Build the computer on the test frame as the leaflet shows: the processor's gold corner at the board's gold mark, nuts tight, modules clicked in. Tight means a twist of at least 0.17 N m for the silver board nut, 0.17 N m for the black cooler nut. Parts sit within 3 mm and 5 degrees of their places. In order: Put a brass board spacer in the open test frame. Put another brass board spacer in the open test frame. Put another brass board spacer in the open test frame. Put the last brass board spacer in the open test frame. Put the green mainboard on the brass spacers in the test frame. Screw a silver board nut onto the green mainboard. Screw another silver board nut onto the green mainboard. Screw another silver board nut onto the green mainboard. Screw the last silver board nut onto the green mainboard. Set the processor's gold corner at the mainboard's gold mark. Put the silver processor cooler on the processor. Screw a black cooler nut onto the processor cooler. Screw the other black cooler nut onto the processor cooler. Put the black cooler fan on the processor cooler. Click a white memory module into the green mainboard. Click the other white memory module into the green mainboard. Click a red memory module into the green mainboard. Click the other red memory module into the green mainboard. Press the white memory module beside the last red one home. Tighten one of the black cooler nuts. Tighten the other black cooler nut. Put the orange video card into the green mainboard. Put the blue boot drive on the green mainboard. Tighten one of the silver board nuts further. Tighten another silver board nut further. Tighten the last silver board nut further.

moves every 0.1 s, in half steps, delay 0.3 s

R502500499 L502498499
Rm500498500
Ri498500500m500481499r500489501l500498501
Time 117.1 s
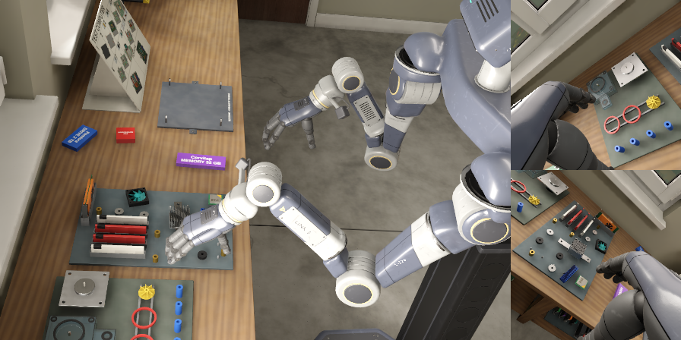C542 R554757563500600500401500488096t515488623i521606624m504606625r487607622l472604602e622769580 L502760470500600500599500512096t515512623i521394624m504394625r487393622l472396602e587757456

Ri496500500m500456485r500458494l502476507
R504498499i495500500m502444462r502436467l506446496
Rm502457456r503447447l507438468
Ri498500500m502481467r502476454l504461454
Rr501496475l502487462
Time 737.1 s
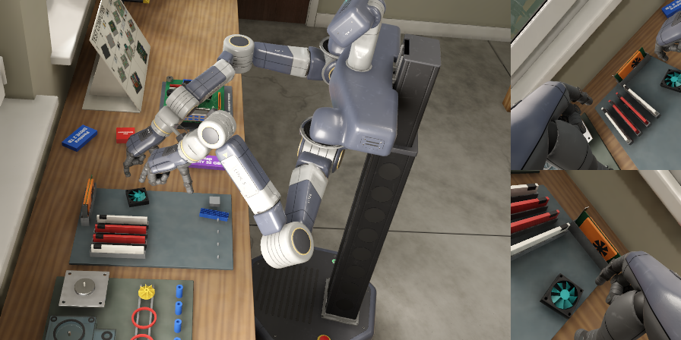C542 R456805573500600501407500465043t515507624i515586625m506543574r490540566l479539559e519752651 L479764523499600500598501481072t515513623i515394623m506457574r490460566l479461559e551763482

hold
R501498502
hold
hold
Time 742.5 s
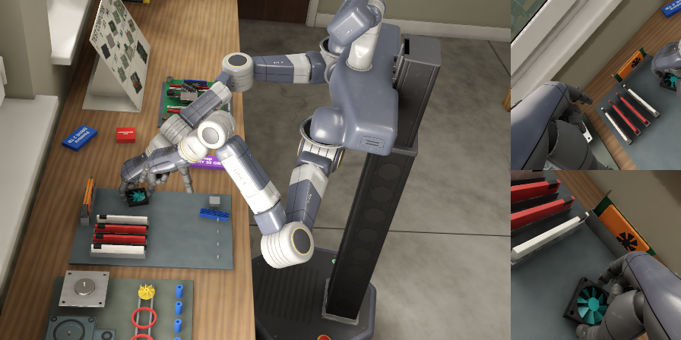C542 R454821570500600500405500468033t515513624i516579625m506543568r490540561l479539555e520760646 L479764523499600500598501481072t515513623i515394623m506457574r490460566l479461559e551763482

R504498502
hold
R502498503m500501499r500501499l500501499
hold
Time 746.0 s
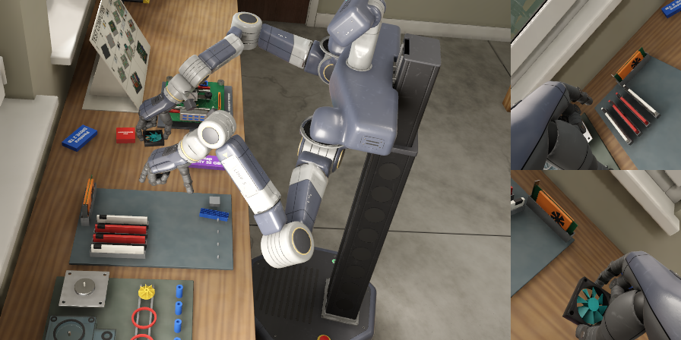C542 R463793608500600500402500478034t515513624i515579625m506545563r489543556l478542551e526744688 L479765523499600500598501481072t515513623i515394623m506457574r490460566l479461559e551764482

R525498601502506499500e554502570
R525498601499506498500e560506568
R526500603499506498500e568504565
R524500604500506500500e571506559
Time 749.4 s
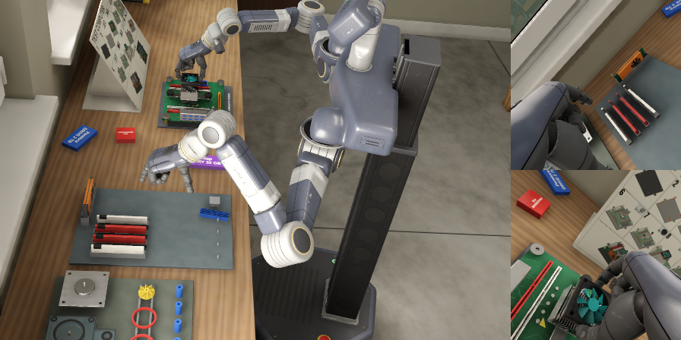C542 R481798690500600500400500495034t515513624i515579625m506545563r490543556l478542551e577752729 L479764524499600500598501481072t515513623i515394623m506457574r490460566l479461559e551764482

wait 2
R503502501
R502506499
R502508499
R502508499501500502500
R502508499
R503508501
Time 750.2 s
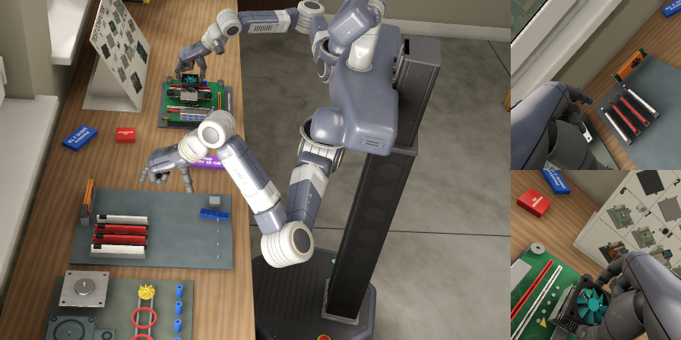C542 R481799690500600500400500495034t515513624i515579625m506545563r490543556l478542551e577753729 L479764524499600500598501481072t515513623i515394623m506457574r490460566l479461559e551764482

R503510501
R503510501
R502510499
R502508499
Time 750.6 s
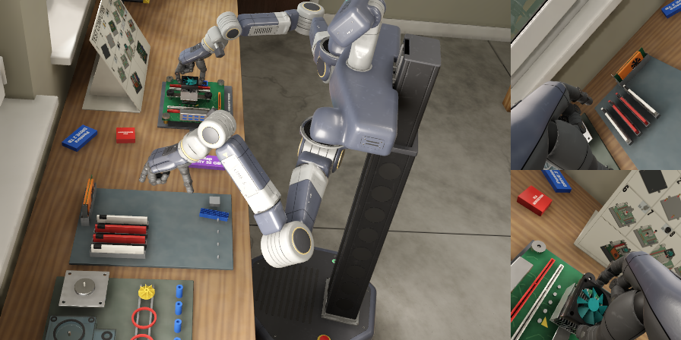C542 R481801690499600500400499495034t515513624i515579625m506545563r490543556l478542551e577754729 L479764524499600500598501481072t515513623i515394623m506457574r490460566l479461559e551764482

R502508499
R503508501
hold
hold
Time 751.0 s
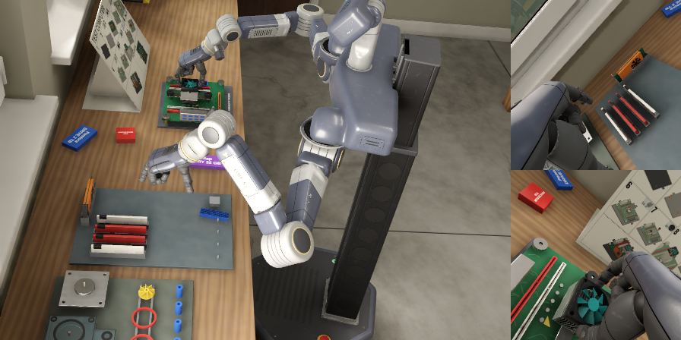C542 R481804689499600500400499495034t515513624i515579625m506545563r490543556l478542551e577756729 L479764524499600500598501481072t515513623i515394623m506457574r490460566l479461559e551764482

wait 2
Rt501519497i501482497m500500501l501500501
Rt503533492i504468491m500500502r500499501
Rt505547484i506455482
Rt505547483i507454481m501500500
Rt505548483i506453481m500500499r500501499
R500500500
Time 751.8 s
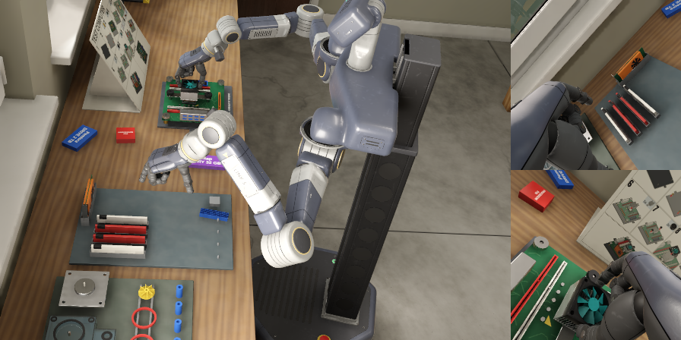C542 R481804690499600500400499495032t515514624i516578625m506545564r490542557l478542551e577756729 L479764524499600500598501481072t515513623i515394623m506457574r490460566l479461559e551764482

Ri508452481
hold
R500502500
R501506502
R501510502
R501514502
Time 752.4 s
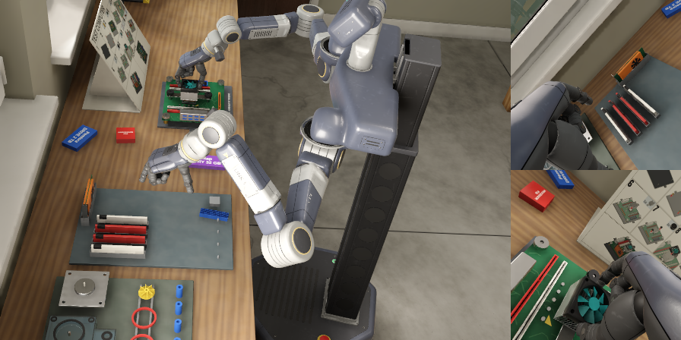C542 R482804689499600500400499495032t515515624i514579625m506545563r490543556l478542551e577756729 L479764524499600500598501481072t515513623i515394623m506457574r490460566l479461559e551764482

R499518503e500500500
R499522503t504546483l500500499e500502500
R501526502
R501528502
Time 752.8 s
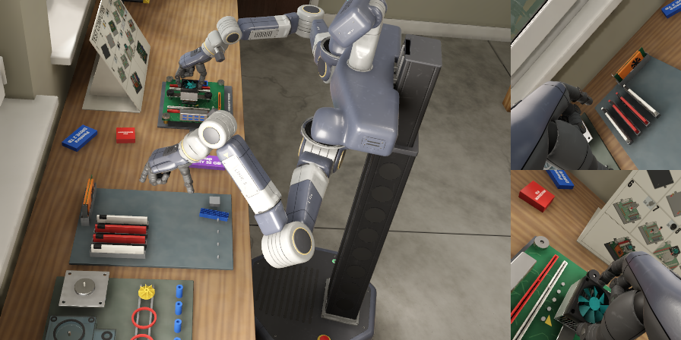C542 R482804689499600500400499495032t515515624i514579625m506545563r490543556l478542551e577756729 L479764523499600500598501481072t515513623i515394623m506457574r490460566l479461559e551763482

R499532503501502497500
R499536503
R501536504
hold
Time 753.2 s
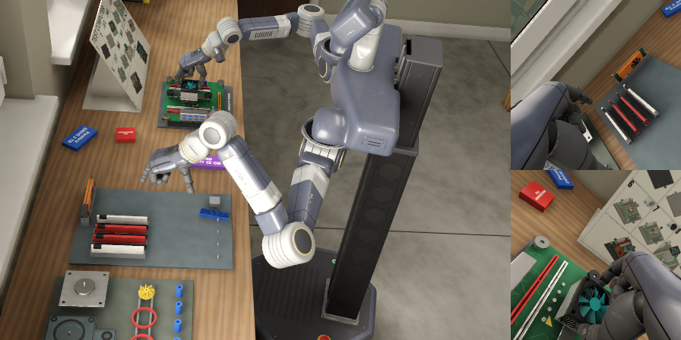C542 R481805689499600501400499495032t514514624i514578624m506545563r490543556l478542550e577756729 L479764523499600500598501481072t515513623i515394623m506457574r490460566l479461559e551764482

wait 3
R501530504t503531493i505471493
R501524504t501505500i501495500
R502520503t500499500i500501500
R502514503t500498500i499503500
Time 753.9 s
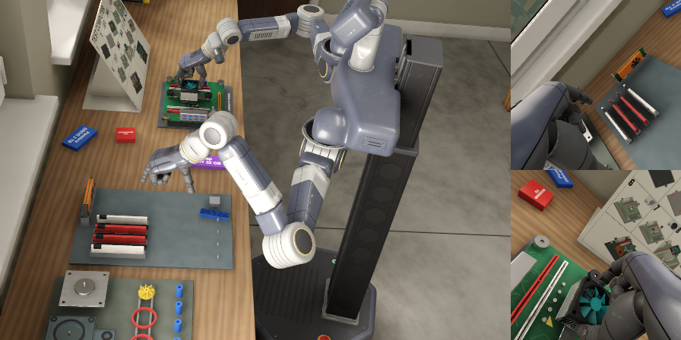C542 R481805689498600501400498496033t514514624i514578624m506545563r490543556l478542550e577756729 L480764523499600500598501481072t515513623i515394623m506457574r490460566l479461559e551764482

R503498501t499497500i499503500
R504486499t500494499i500506500m500500502r500499501l500499501
R504484499t500493500i501507501m500499505r500500503l501497503
R503488501t500497500i501504501m500500506r500499505l500499504
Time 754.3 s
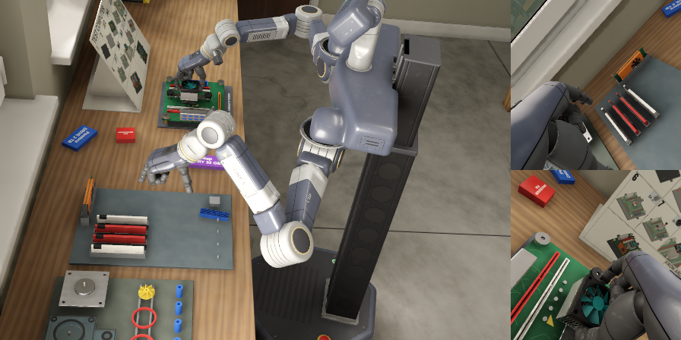C542 R481807690500600501400500496038t515510624i513580624m506545563r490543556l478542550e577757729 L478764524500600500598500481072t515513623i515394623m506457574r490460566l479461559e551764482

R501492502t500500501m500500506r500497505l500499503
Rt501503500i501500500m500500505r500498506l501500506
R502500499m500499505r500500503
Rr500501503
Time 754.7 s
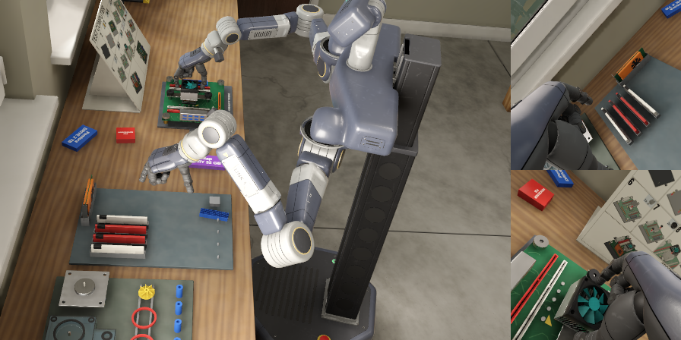C542 R481804690500600501400500496045t514505624i514586625m506545569r490542560l478540554e577756729 L479764524499600500598501481072t515513623i515394623m506457574r490460566l479461559e551763482

Rr500500502
hold
hold
hold
hold
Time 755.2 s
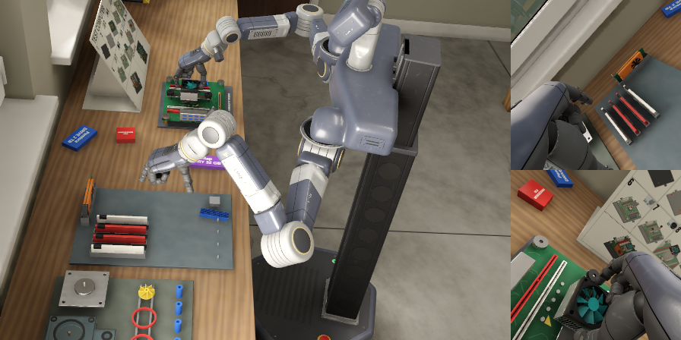C542 R481805690500600501400500496043t515507624i515586625m506544574r490541565l479540559e577756729 L479764524499600500598501481072t515513623i515394623m506457574r490460566l479461559e551763482

hold
hold
R503476501
R503456501
R502466499e498478501
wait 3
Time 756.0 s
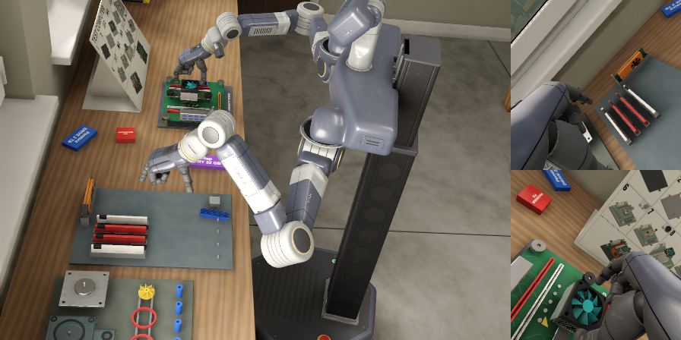C542 R481799690500600501400500496043t515507624i515586625m506544574r490541565l479540559e577752729 L479764524499600500598501481072t515513623i515394623m506457574r490460566l479461559e551764482

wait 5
Rt500499501i500501501m500500502
Rt500495501i502507501m499501514
Rt500488501i505513501m499517537
Rt500484499i506515499m499541547
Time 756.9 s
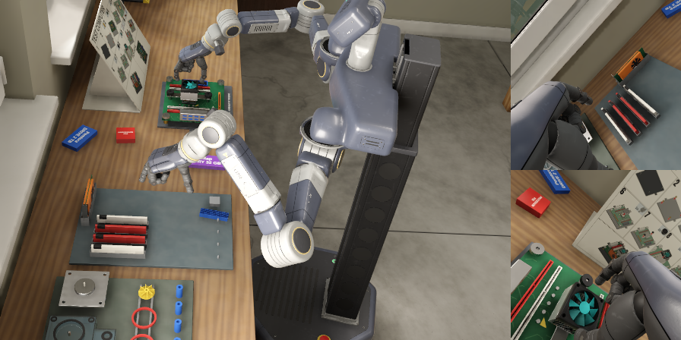C542 R481798689500600501400500496043t515507624i515587625m506544574r490541565l479540559e577752729 L479764524499600500598501481072t515513623i515394623m506457574r490460566l479461559e551764482

Rt500486498i507512498m501553536
Rm501544515
Rm501528502
hold
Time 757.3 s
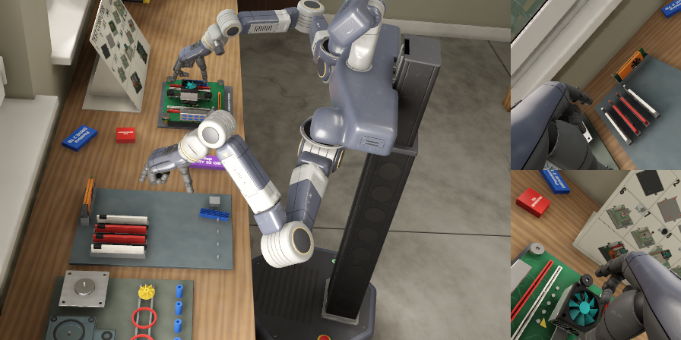C542 R481798689500600501400500496084t515491624i521602625m505578623r490541565l479540559e577752729 L479764524499600500598501481072t515513623i515394623m506457574r490460566l479461559e551764482

hold
hold
hold
hold
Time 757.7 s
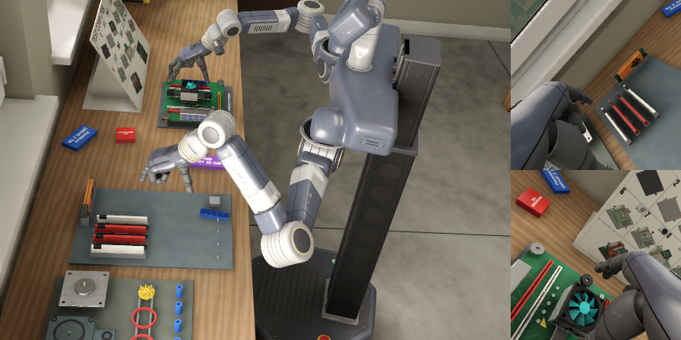C542 R481798689500600501400500496096t515488623i524605624m506606625r490541565l479540559e577752729 L479764524499600500598501481072t515513623i515394623m506457574r490460566l479461559e551764482

hold
R499480491501490502500t500501501i500498501m500498500
R496462476502480503500t500509501i500490501m500490500
R494470458504472507500t500512501i500488501m500488500
R489488445506466506500t500514501i500488500m500488500
R488498438506466506500i500490500m500488500e464502490
R487500437504466507500i500489500m500488500e464500490
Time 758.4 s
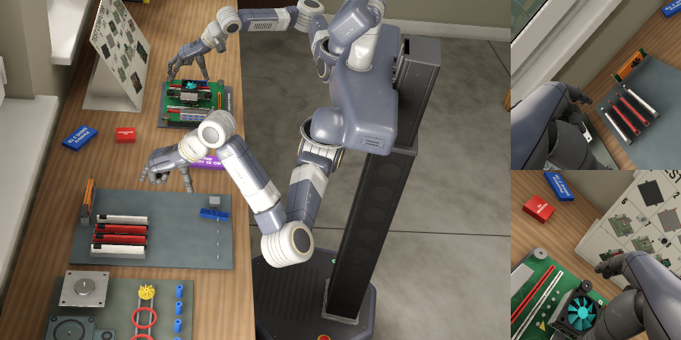C542 R480793686498600502401498485093t515492624i524599626m506600625r490541565l479540559e575751728 L479764524499600500598501481072t515513623i515394623m506457574r490460566l479461559e551764482

R489500437504464507500i500489500m500488500
R488500438504464507500t500501498i500489500m500488500
R488498438504464507500t500508499i500488500m500488500
R488498438504466507500t500511500i500488500m500488500
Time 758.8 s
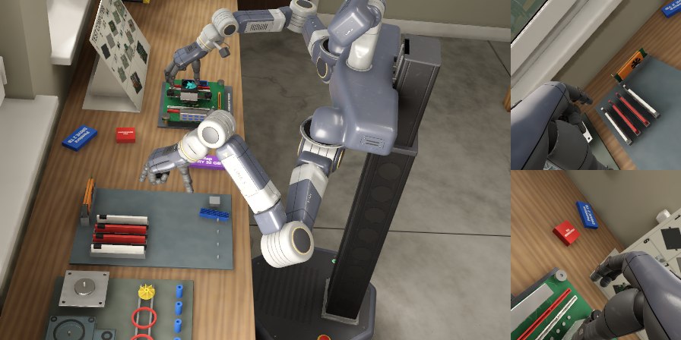C542 R477793672492600505409495459065t515505626i524585626m506585625r490541565l479540559e567752726 L479764524499600500598500481072t515513623i515394623m506457574r490460566l479461559e551764482

R489500440504466507500t500511500i500487500m500488500e459506479
R490500439504464507500t500511500i500494500m500493500e457504476
R489500440504464507500t500511500i500493500m500495500e455506472
R488498438504466507500t500511500m500496500
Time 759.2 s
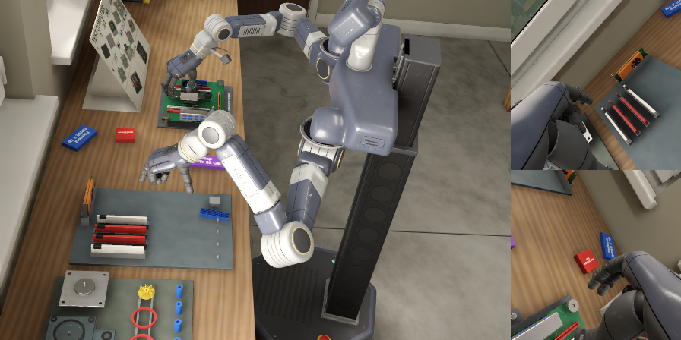C542 R473793658486599506424493436043t515512624i524570626m506570625r490541565l479540559e558754722 L479764524499600500598501481072t515513623i515394623m506457574r490460566l479461559e551763482

R488498438504466507500t500512500
R489500440506464506500t500505499i499496499m500496499
R490504442506464506500t501518495i498491497m500491496r500500498l500500499
R488510443504466507500t500502499i500499499m500499499r500500501l500499501
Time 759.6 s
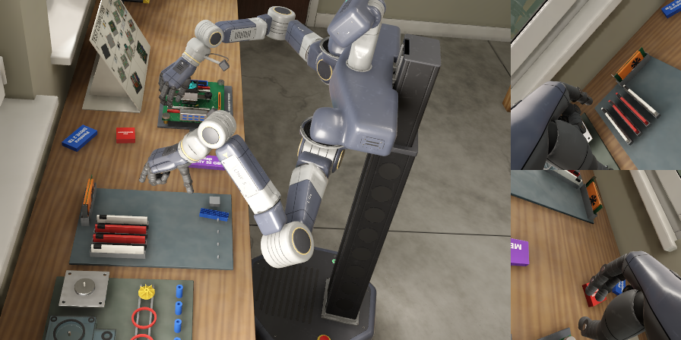C542 R470793644480598505444493417023t515525625i524562626m506563626r490541565l479540559e548756715 L479764524499600500598501481072t515513623i515394623m506457574r490460566l479461559e551764482

R492526455504466507500t501512497i500496498m500496498r500500499l500500499e468518466
R496538469503468505500t499494502i501506501m500505502r500500501l500500501e477520472
R499526484502480503500r500500501e490520485
Ri501505502e496508493
